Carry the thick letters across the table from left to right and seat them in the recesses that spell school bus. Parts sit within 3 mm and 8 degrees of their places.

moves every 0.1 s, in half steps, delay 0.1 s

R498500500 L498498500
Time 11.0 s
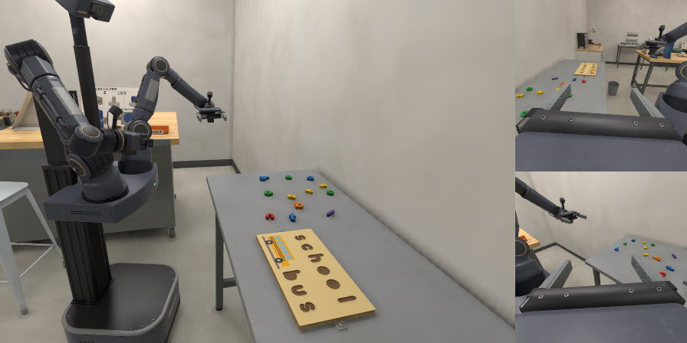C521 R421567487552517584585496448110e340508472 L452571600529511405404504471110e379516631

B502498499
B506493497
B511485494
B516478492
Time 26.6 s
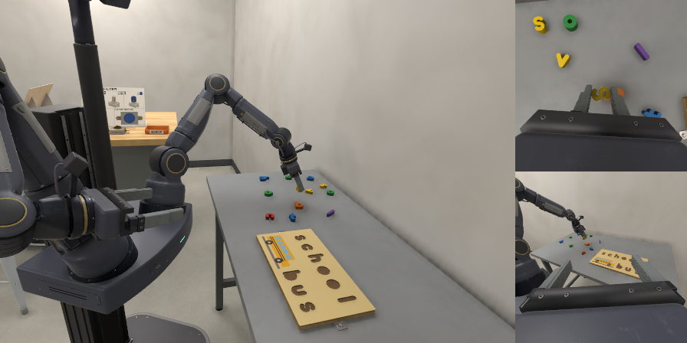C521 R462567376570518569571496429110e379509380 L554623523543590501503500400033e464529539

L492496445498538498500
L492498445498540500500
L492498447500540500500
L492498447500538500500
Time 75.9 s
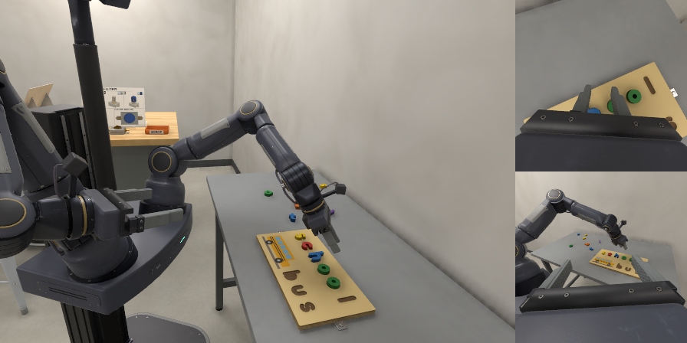C521 R462567375570517569571496429110e379509381 L566621425555583489481500402035e501546496

L516494595500462500500
L516496595500462500500
L516500593500464502500
L514500595500464502500
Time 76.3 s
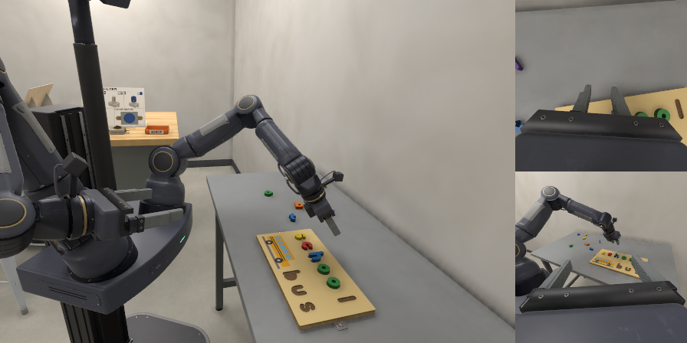C521 R462567375570517569571496429110e379508380 L570620445556583504509500400035e498543503

L514502595502462500500
L514504595502462500500
L514506595500462500500
L513506591500464500500
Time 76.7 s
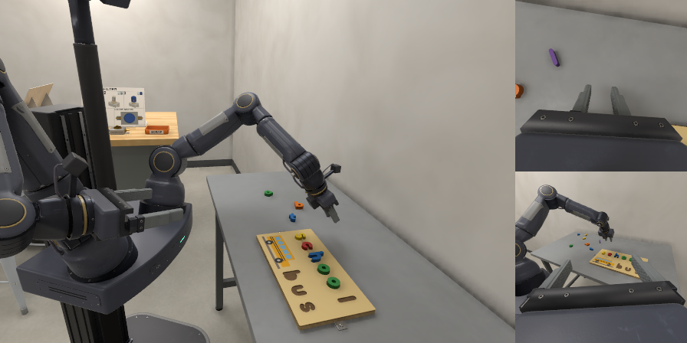C521 R462567375570517569571496429110e379508380 L573621466552583520536500407035e496541508

L512508593502464500500
L511510590500464500500e502514520
L510512588500464500500e504516520
L508512576500470500500e505514513
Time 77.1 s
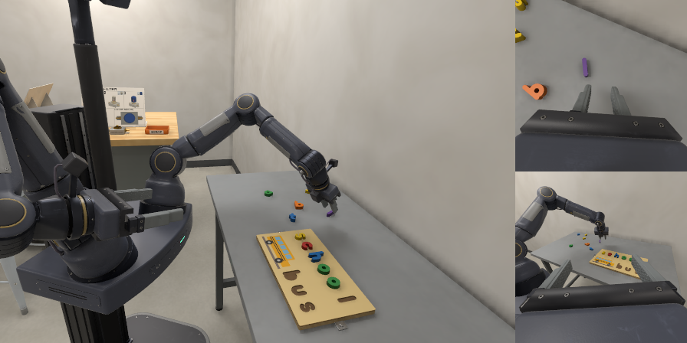C521 R462567375570518569571496429110e379509380 L576623486544583533560500420035e496542513

L508510562502476500500e506512509
L504506542502484500500
L501502518500492500500
hold
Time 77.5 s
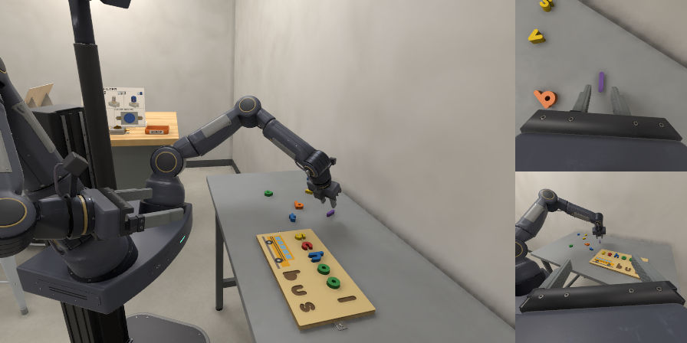C521 R462567375570518569571496429110e379508380 L578626497538583540572500431035e497545515

L498498498
hold
hold
hold
L498498498
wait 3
L505512507
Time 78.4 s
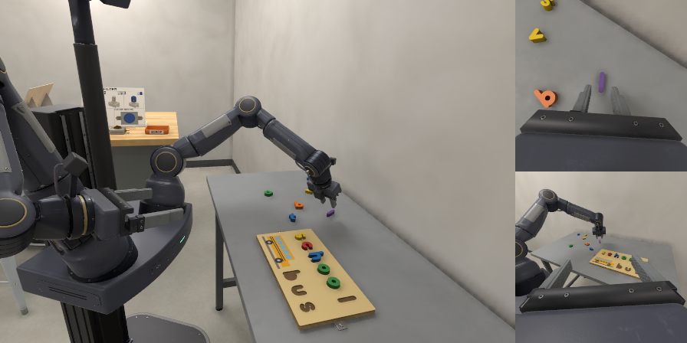C521 R462567375570518569571496429110e379508380 L578626497538583540572500431035e497545515

L515526515
L518536521
L518536519
L514530518
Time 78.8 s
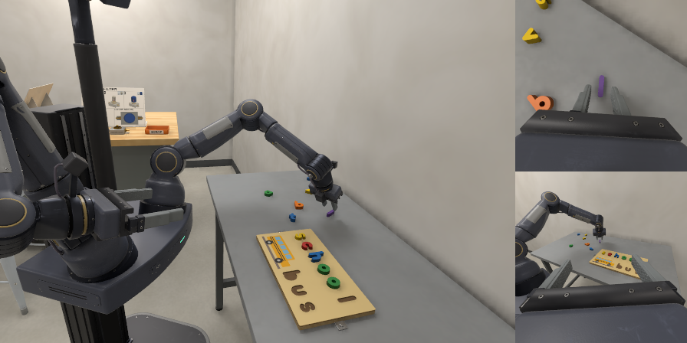C521 R462567375570518569571496429110e379508380 L580631499538583541572501431035e499548515

L508522513500500498465
L505512507
hold
hold
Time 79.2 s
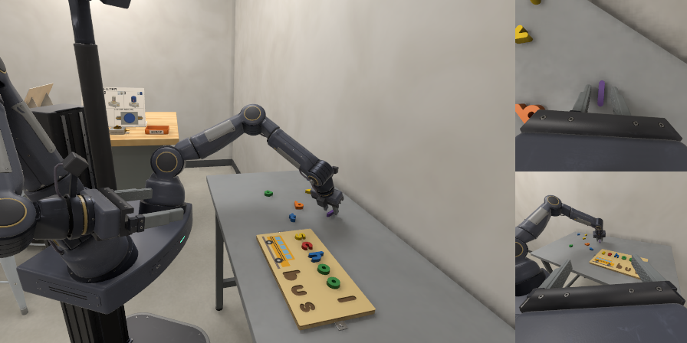C521 R462567376570518569571496429110e379508380 L583636502538583540572500431031e501552516

L498498500
hold
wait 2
L498496500
L498484500
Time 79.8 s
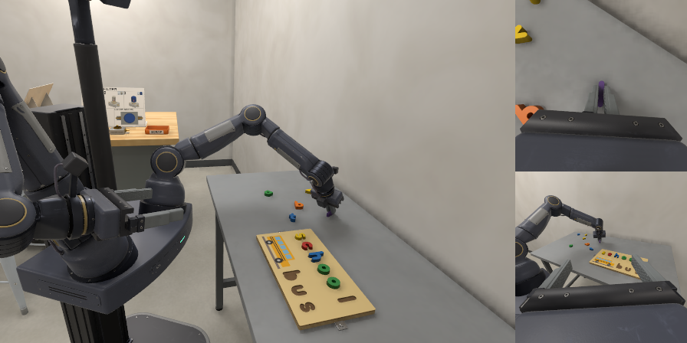C521 R462567375570518569571496429110e379508380 L583636502539583540572500431009e501552516

L498470500
L498450498
L498440500
L498458500
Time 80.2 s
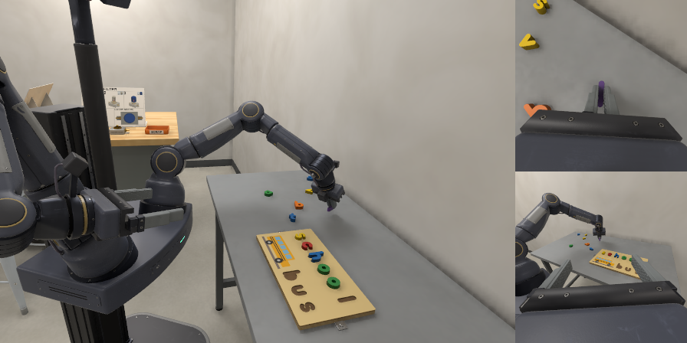C521 R462567375570518569571496429110e379508380 L583628502539583540572500431009e499549516

L500484500
hold
hold
L491496473500504500500
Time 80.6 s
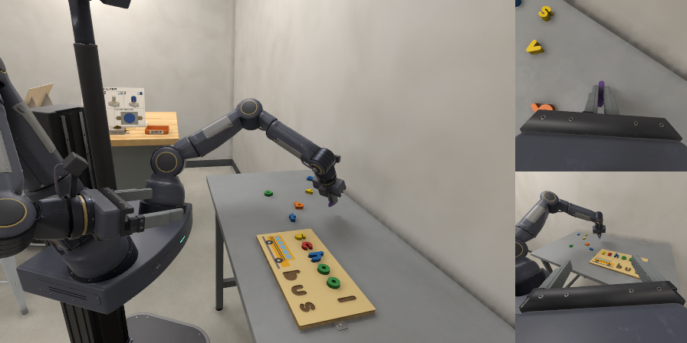C521 R462567375570518569571496429110e379508380 L583625502539583540572500431009e498547516

L483492444500508500500
L478488419502510500500
L478488404500512500500
L476490397500514500500
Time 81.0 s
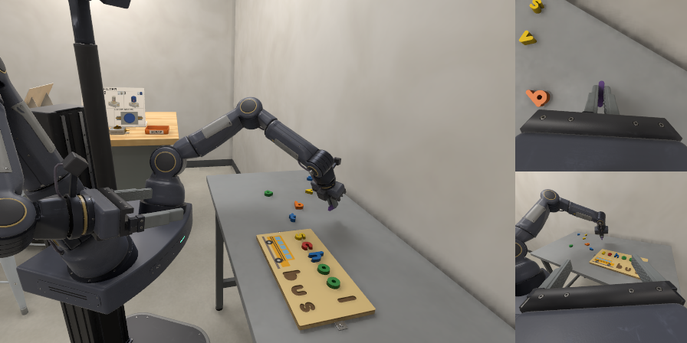C521 R462567375570518569571496429110e379508380 L579623486541583538567500426009e499545510

L474492397500514500500
L474492395500514500500
L474494397500514500500
L474496393500514500500e511512451
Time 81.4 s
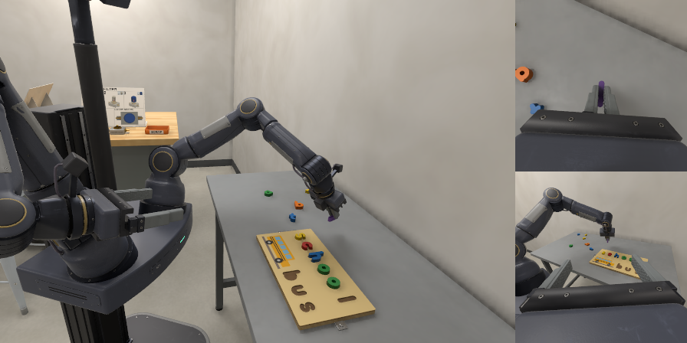C521 R462567375570518569571496429110e379508380 L575622466545583534560500420009e500544502

L474496395498514500500
L474498395498514500500
L474500397500514500500
L474502397500514500500
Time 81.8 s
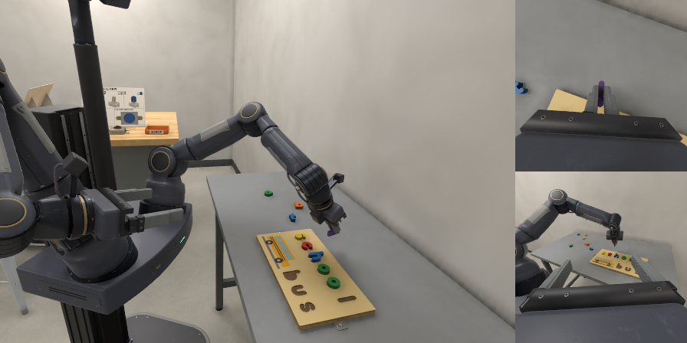C521 R462567375570518569571496429110e379509381 L570622443548583528551500414009e502547491

L475502399500514500500
L474502395500514498500
L475504399500514498500
L474506395500514500500
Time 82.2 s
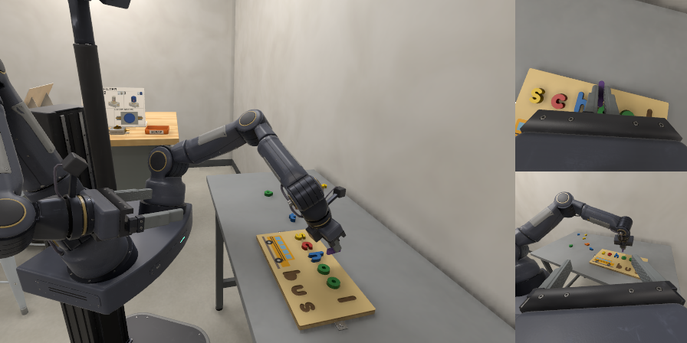C521 R462567375570518569571496429110e379509381 L564623417551583523541500409009e502551472

L474508395500514500500
L475510399498514498500
L476510405498514498500
L481506422500512500500
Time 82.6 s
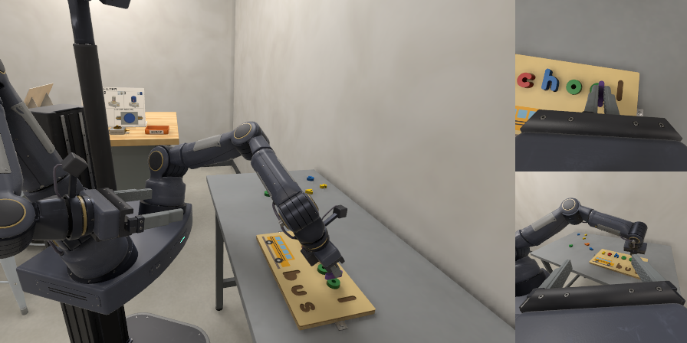C521 R462567375570517569571496429110e379509381 L559625397553583518533500405009e500557459

L485504442500508500500
L492502471
L497500493498502498500
hold
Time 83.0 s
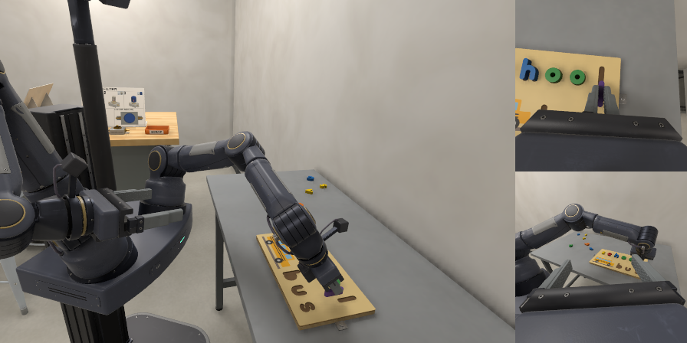C521 R462567375570517569571496429110e379509381 L557626387554583516528500404009e497562449

hold
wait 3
L499498504
hold
hold
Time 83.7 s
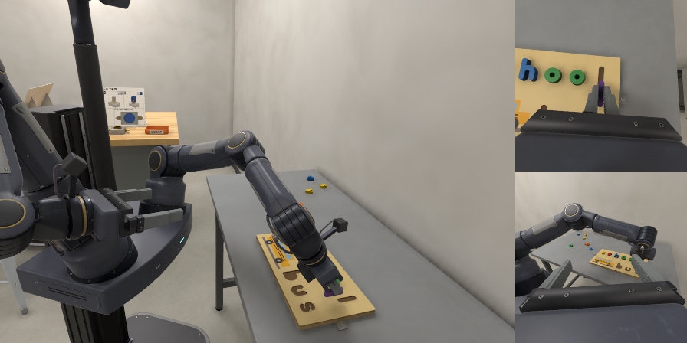C521 R462567375570517569571496429110e379509381 L557626387554583515528500404009e497561449

hold
L514500508
L529502513
L537510515
L537514513
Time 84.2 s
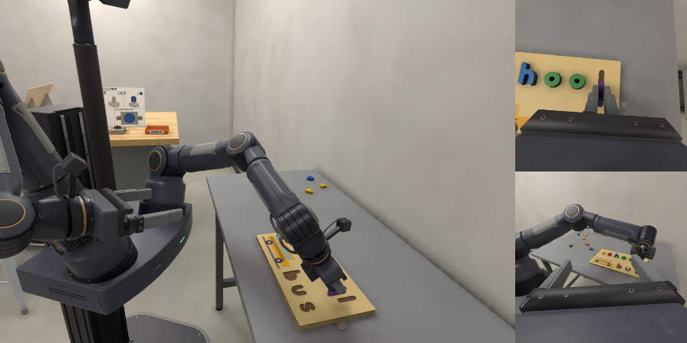C521 R462567375570517569571496429110e379509381 L560626388554583515528500404009e497563449

L529518511
L518520507500500500500
L507516505
L500512502
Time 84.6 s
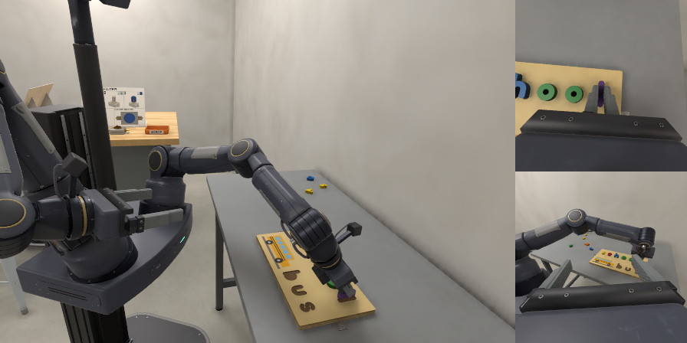C521 R462567375570517569571496429110e379509381 L567631390554583515528500404009e499567449

L500508502
L503506504
L503506504
L500508502
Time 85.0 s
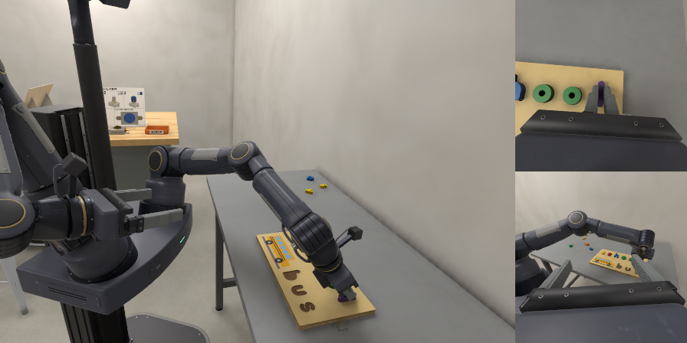C521 R462567375570517569571496429110e379509381 L567633390553583516528500404009e499569448

hold
hold
L496502503500500500514
L496502503500500500509
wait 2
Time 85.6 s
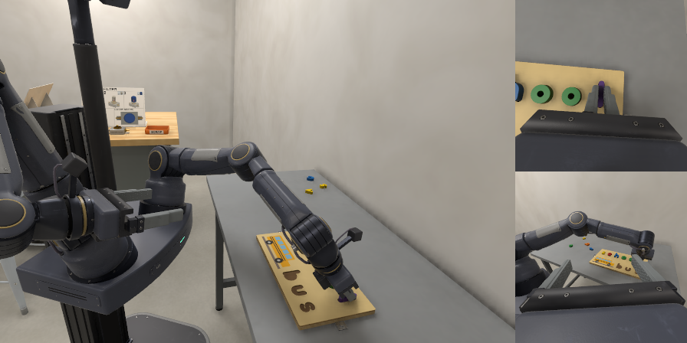C521 R462567375570517569571496429110e379509380 L567634390554583516528500404009e499569448

hold
hold
L497484507
L497460515
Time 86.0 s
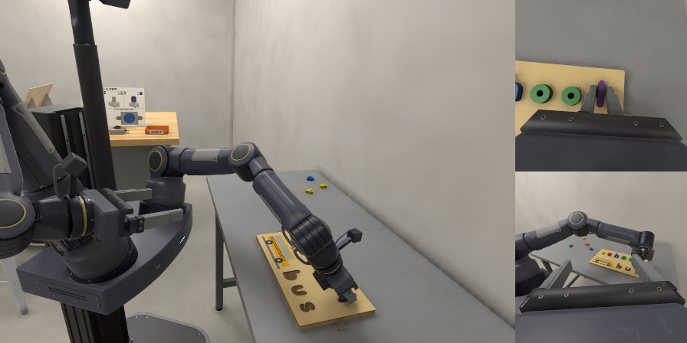C521 R462567375570517569571496429110e379509381 L567634390554583516528500404018e499569449

L493446538500498500540
L487448572500498502540
L484460597498498502540
L483474603498496502540
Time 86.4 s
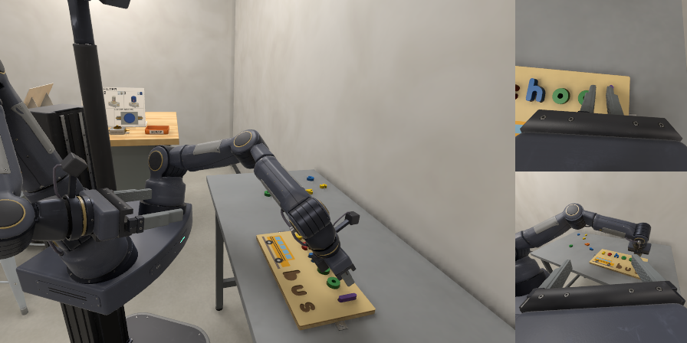C521 R462567375570517569571496429110e379509381 L566625398553583516529500404022e501560458

L482484607500496502539
L482490607500496502500
L480492612501496504500
L480492612499496504500
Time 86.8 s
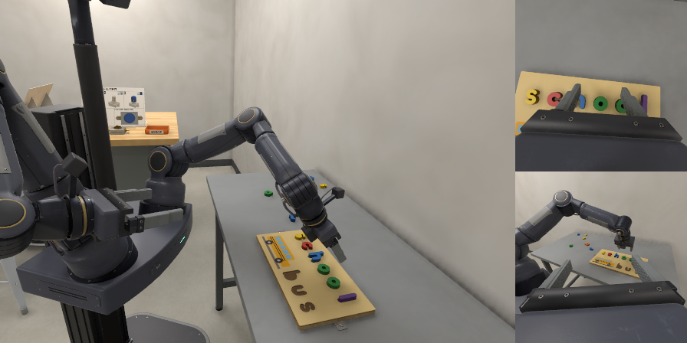C521 R462567375570517569571496429110e379509380 L562621421552583517531500405076e501547479

L482496607
L482498607500496502500e477472584
L480498608500496502500e472474581
L480500610500496502500
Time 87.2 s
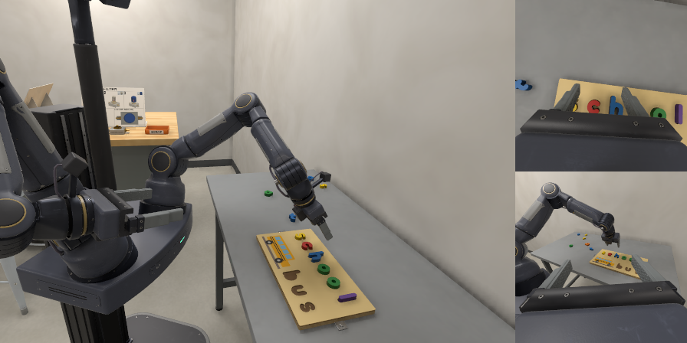C521 R462567375570517569571496429110e379509380 L558620444551584518533500406076e497539498

L481502605500496502500
L482502607498496502500
L480504610498496502500
L480506610500496502500
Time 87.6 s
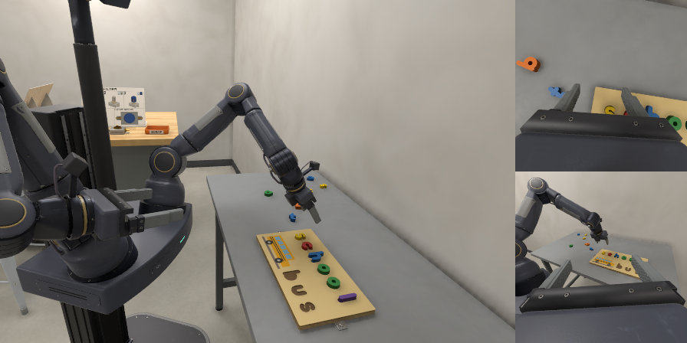C521 R462567375570517569571496429110e379508380 L554621468549585518536500407076e488533514

L481508605500496502500
L481508605e452486548
L481510605500498502500
L482510601498496502500
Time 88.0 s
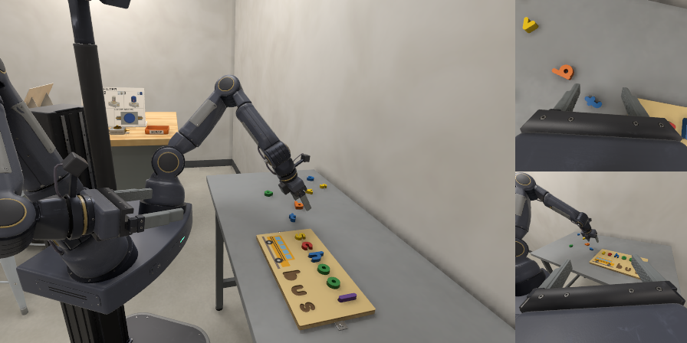C521 R462567375570517569571496429110e379508380 L550622491548586519538500407076e477528526

L483510593
L486508576500498502500
L490506545
L495502519500498500500
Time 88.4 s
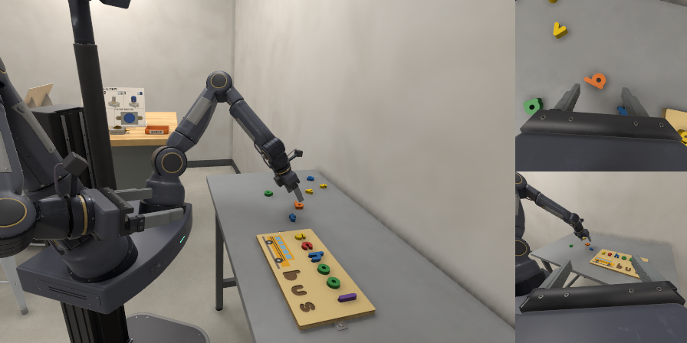C521 R462567376570518569571496429110e379508380 L547625511546587520539500408076e468526532

hold
L498498500
L498498500
L502506502
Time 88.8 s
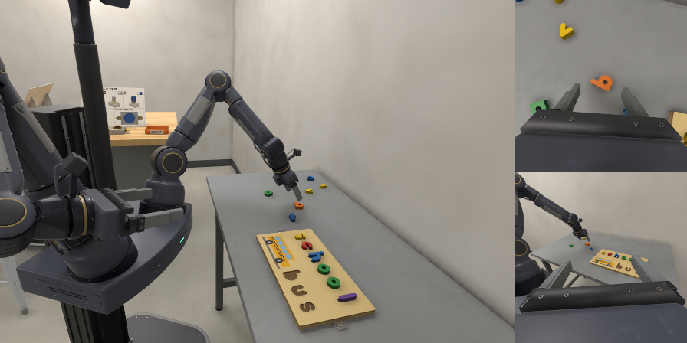C521 R462567376570518569571496429110e379508380 L547625513546587520540500408076e467525532

L513520506
L520532508
L522538510
L520534508
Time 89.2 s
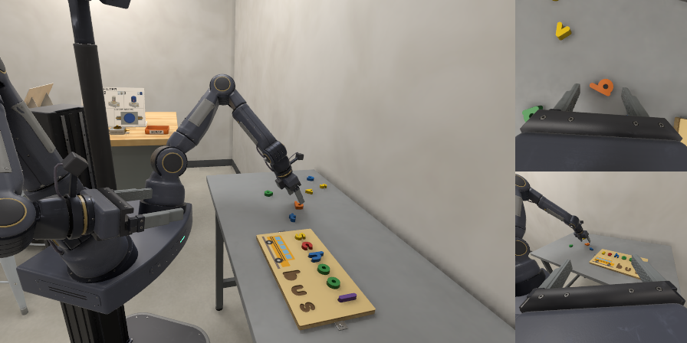C521 R462567376570518569571496429110e379508380 L550632515546587520540500408076e472530534

L516528507
L507516505500502500460
L502508502500500500460
L500500500500500500460
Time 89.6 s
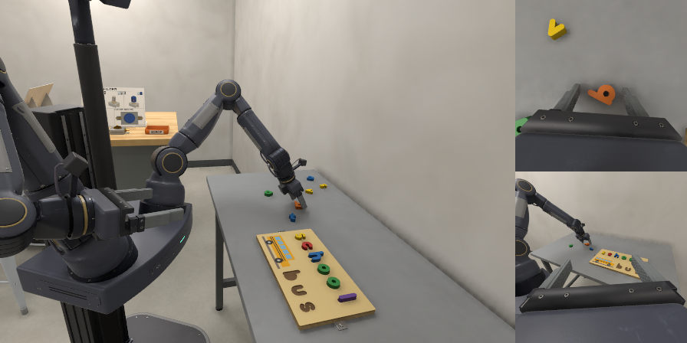C521 R462567376570518569571496429110e379508380 L553636516545587520540500408070e476533534

L500498500500500500460
L498498500500500498460
L498498500500500498490
L498498500500500500490
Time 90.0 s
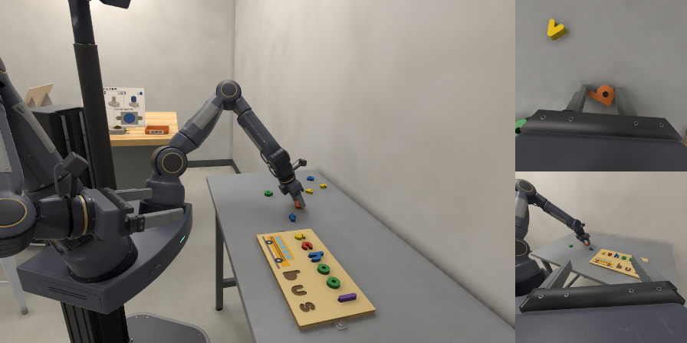C521 R462567376570518569571496429110e379508380 L553636516546587520540500408050e476533534

L498498500500500500490
L498492500
L498478500
L498460500
